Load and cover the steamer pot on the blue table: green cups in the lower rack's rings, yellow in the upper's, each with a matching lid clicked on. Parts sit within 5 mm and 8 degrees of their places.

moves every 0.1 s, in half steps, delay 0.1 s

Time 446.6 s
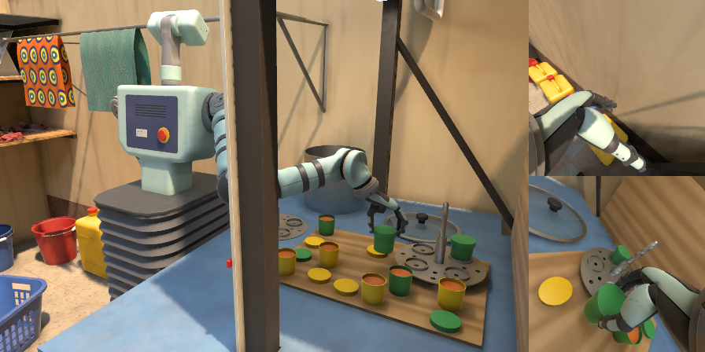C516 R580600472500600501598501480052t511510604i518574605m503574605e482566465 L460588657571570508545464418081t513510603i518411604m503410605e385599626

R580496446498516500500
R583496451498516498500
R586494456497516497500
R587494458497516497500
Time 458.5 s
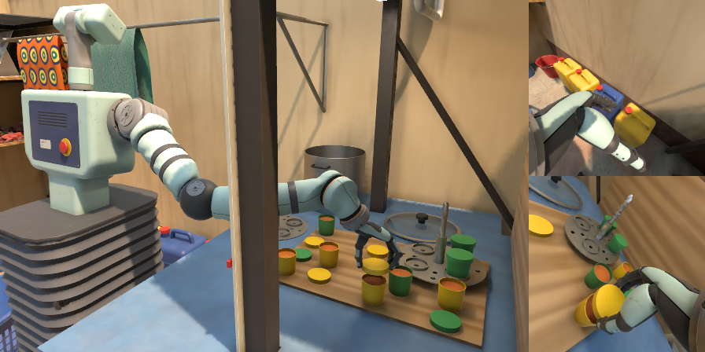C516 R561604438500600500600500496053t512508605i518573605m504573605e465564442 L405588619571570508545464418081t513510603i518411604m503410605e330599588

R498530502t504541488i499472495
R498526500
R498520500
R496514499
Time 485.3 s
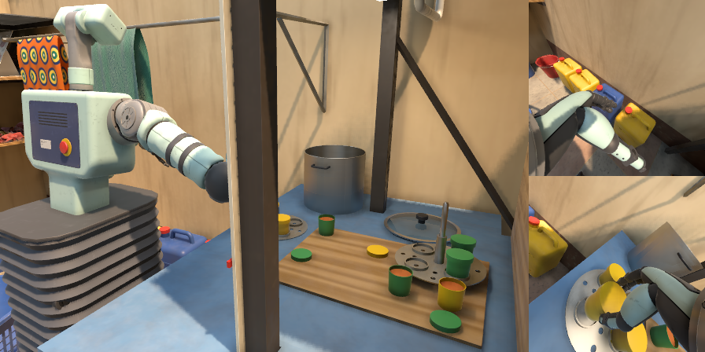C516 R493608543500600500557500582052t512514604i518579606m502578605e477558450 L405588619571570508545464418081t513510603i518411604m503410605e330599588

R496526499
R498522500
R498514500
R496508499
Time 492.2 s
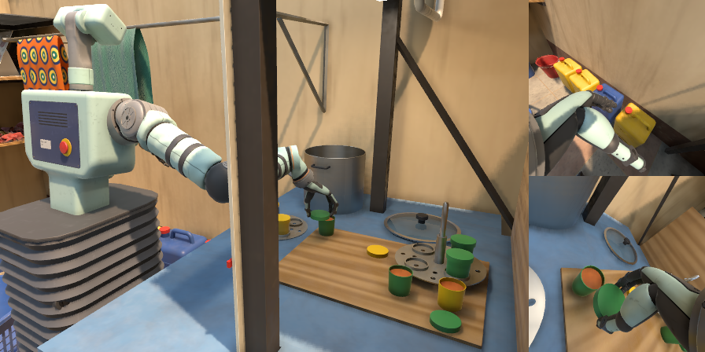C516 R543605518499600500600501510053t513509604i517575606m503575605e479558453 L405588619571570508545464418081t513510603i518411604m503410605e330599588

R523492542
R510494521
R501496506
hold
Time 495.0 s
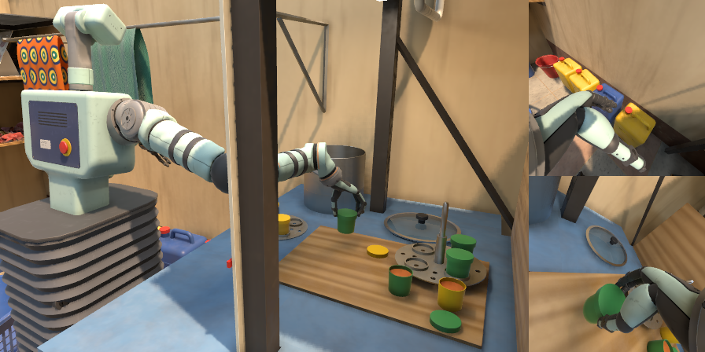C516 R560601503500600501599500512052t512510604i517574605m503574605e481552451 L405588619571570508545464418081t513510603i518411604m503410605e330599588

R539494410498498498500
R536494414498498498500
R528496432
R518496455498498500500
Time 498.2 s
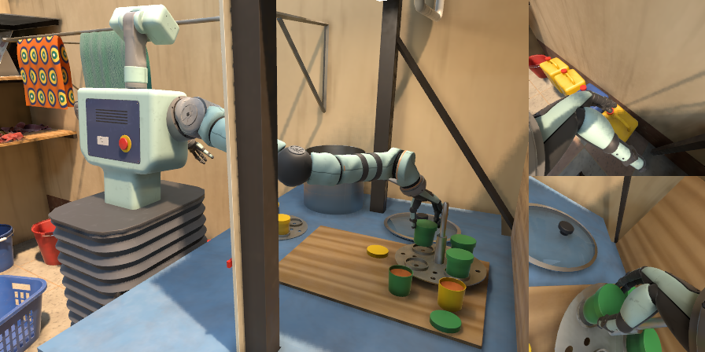C516 R609603485500600500599500515052t512510604i517574605m503574605e516551458 L442588628571570508544464418081t513510603i518411604m503410605e367599596

R496518499
R496510499
R496504499
R498500500
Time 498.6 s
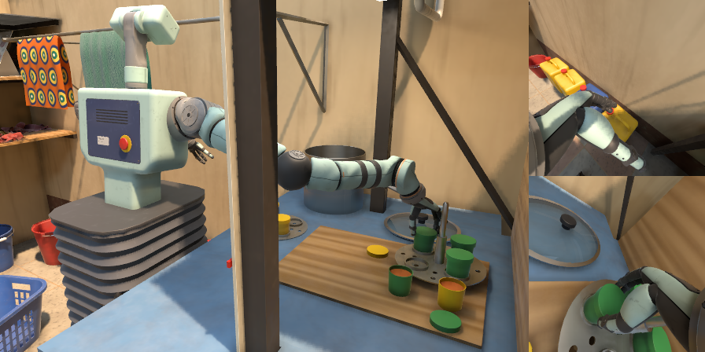C516 R609607485500600500599500515052t512510604i517574605m503574605e516554459 L442588628571570508544464418081t513510603i518411604m503410605e367599596

R498498500
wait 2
Rt502521497i500486500m500492500
R498496500t499500500i500499500m500499500
R498494500t500499500i500501500m500501500
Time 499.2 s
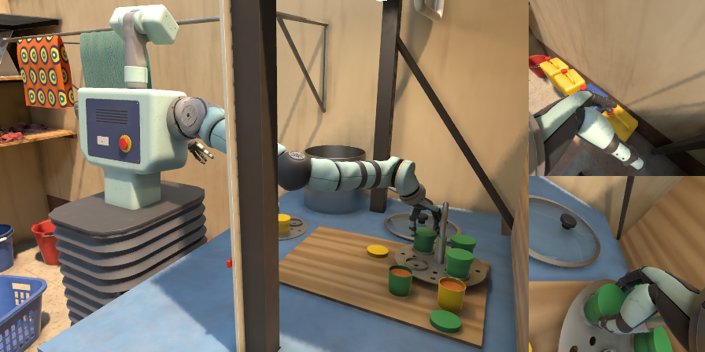C516 R609607485500600500599500515053t512509604i518574605m503574605e516554459 L442588628571570508544464418081t513510603i518411604m503410605e367599596

R496494499t500499500i500502500m500502500
R496494499t500499500i500502500m500502500
R496490499t500499500i500502500m500503500
R494472501t500490499i500507500m500508500
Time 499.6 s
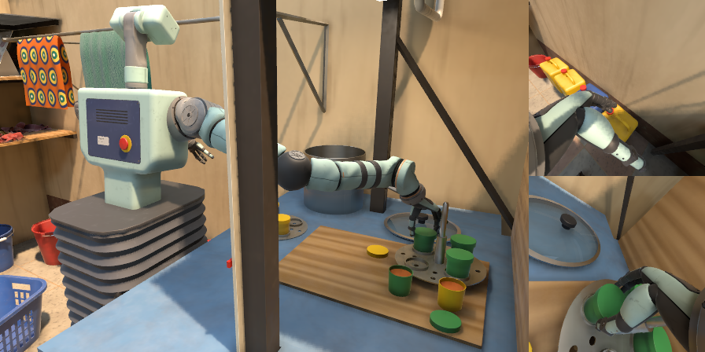C516 R609607485500600500599500515058t512506604i518577605m503577605e516554459 L442588628571570508544464418081t513510603i518411604m503410605e367599596

R485458503500498500500t501486499i500511499m500513500
R459460511500492500500t501484498i500510499m501511500
R432470518500486500500t501490499i500506499
R419484521500484500500
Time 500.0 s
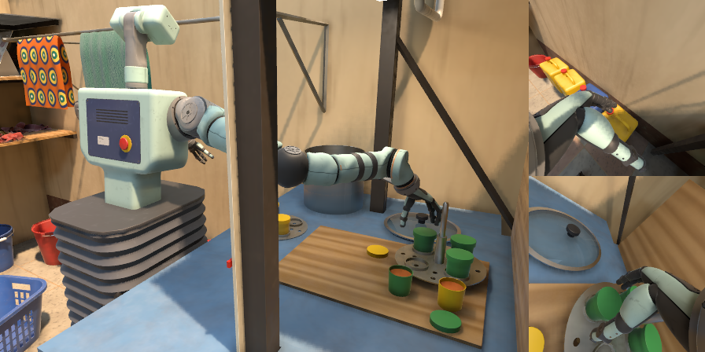C516 R603600487500600500598500519081t513492603i518588604m503589605e513551454 L442588628571570508544464418081t513510603i518411604m503410605e367599596

R417496522502486500500
R419512523502486500500
R425526522500484502500
R449532515500488502500
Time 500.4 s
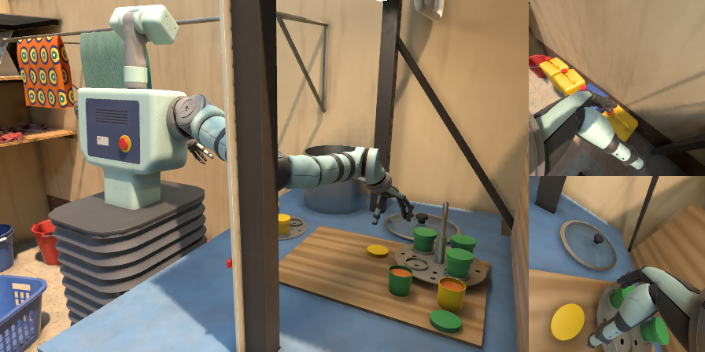C516 R586601492501600500595499530081t513489603i518589604m504590605e503550444 L442588628571570508544464418081t513510603i518411604m503410605e367599596

R472530508502492502500
R487516503
hold
hold
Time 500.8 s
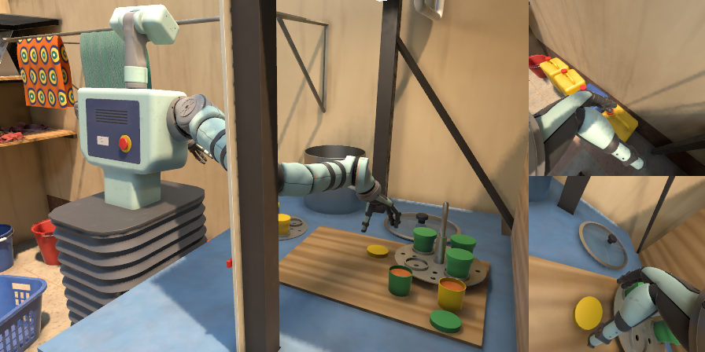C516 R581607493500600500594500535081t513489603i518589604m504590605e499553442 L442588628571570508544464418081t513510603i518411604m503410605e367599596

R496496499
hold
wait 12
R498522500t500509501i500492501m500496500
R498548500t500510501i500491501m500494500
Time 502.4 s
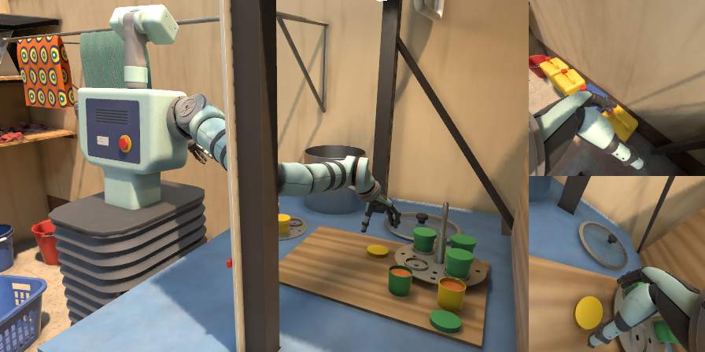C516 R580607493500600500594500535081t513489603i518589604m504590605e499553442 L442588628571570508544464418081t513510603i518411604m503410605e367599596

R498558500i500492501
R498558500t499507500i500494500m500494500
R498546500t499507500i500494500m500494500
R496532499t500507500m500494500
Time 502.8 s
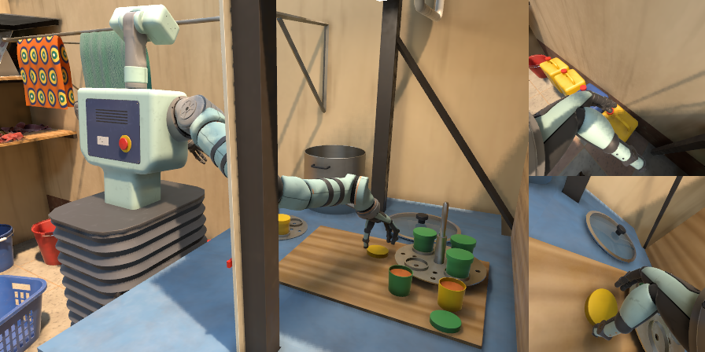C516 R581621493499600500594500535068t513500604i518578605m504583605e498560445 L442588628571570508544464418081t513510603i518411604m503410605e367599596

R496518499t500507500i500494500m500494500
R496508499t500506500i500494500m500495500
Rt500501500i500499500m500495500
Rm500495500
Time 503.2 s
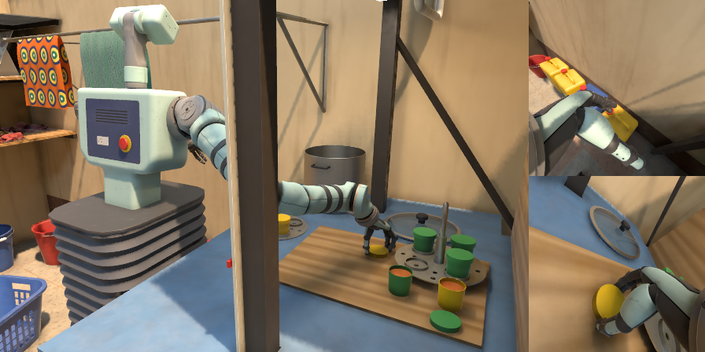C516 R580625493500600500594500535057t513506604i518574605m504575605e498563447 L442588628571570508544464418081t513510603i518411604m503410605e367599596

Rm500495500
Rt500507500i500495500m500499500
R498494500t501515500i500491500m500498500
R499472496500504498500t501522498i499486500m500496500
R503450486500510498500t501522498m500494500
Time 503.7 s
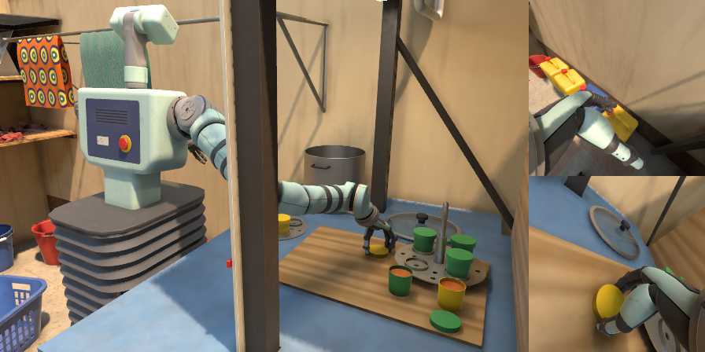C516 R580624493500600500594500534055t513507604i518574605m504574605e498563447 L442588628571570508544464418081t513510603i518411604m503410605e367599596

R510442463500520500500i499485499m500493499
R520442439500530500500e497480487
R525450424500534500500e498482489
R529462418500536500500
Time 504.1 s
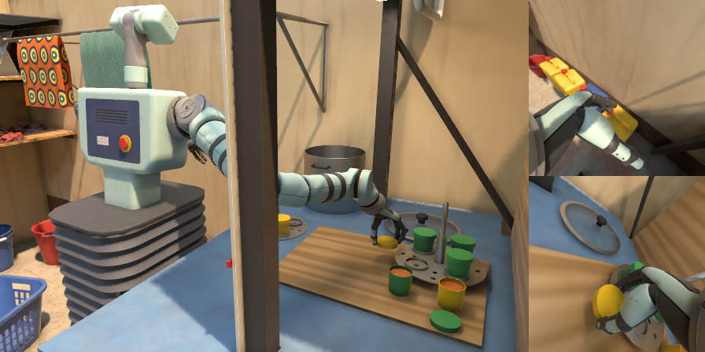C516 R584612483500600501599500517053t513508605i518573605m503574605e497559444 L442588628571570508544464418081t513510603i518411604m503410605e367599596

R531470417498536500500
R530476412498534500500
R530478412500534500500
R530482412498536500500
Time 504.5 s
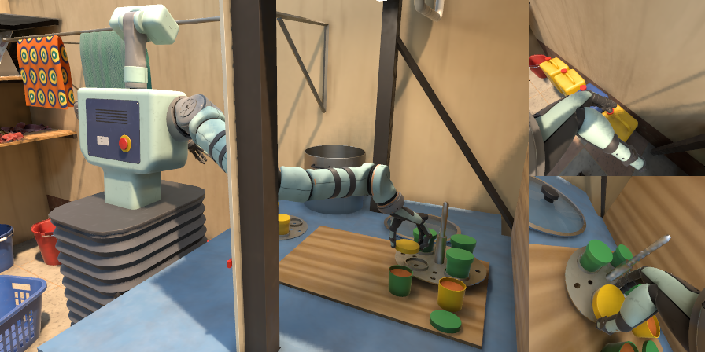C516 R591607465500600501600500491053t513507605i518573605m503573605e498555442 L442588628571570508544464418081t513510603i518411604m503410605e366599596

R530486410498536498500
R530488410498534498500
R530490410498534500500
R530492414498534500500
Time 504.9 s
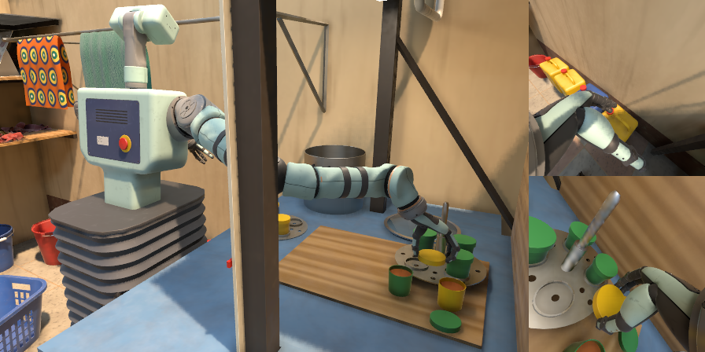C516 R598604445500600501594500465053t513507605i518573605m503573605e502553444 L442588628571570508544464418081t513510603i518411604m503410605e366599596

R524494432498528500500
R514494454498520500500
R505494477
R500496492
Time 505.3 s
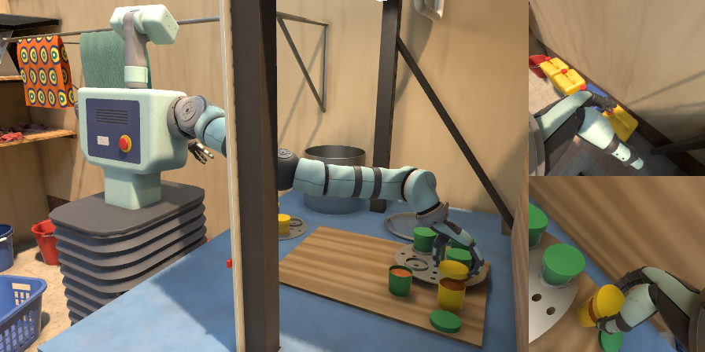C516 R603604432499600501586501449053t513507605i518573605m503573605e509551450 L442588628571570508544464418081t513510603i518411604m503410605e366599596

hold
hold
R496514501498500498500t501525496i499483499m501492500
R496532501t502537490i499475496m501488498
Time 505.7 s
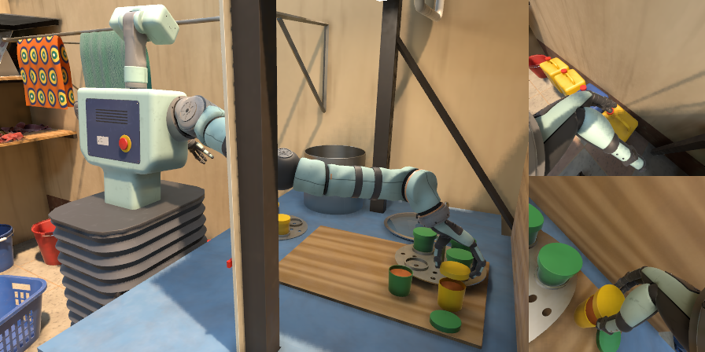C516 R603604432500600500586500449053t513507605i518573605m503573605e510551450 L442588628571570508544464418081t513510603i518411604m503410605e366599596

R496534501t503540488i499473495m501486498
R498526502t503540488i499472495m500485497
R498518500
R498514500
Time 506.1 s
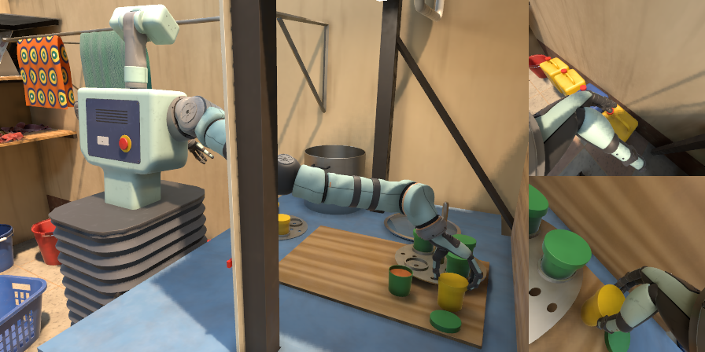C516 R603612432501600500586499449052t512509605i518573605m503574605e510554452 L442588628571570508544464418081t513510603i518411604m503410605e366599596

R496512499
R496512501
R496516499
R497520497
